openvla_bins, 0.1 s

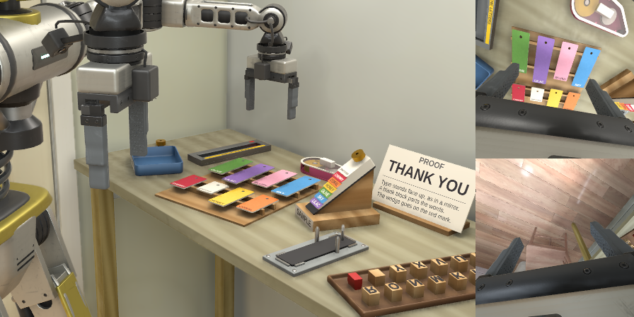R -138 3 865, -1 95 32, 23 -31 92, 110. L 76 -114 1711, -1 95 32, 76 21 -61, 110. Base. Camera 608, 1 -95 -32

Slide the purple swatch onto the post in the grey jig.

128 128 128 128 128 128 255 126 135 132 128 126 129 183 128 128 128
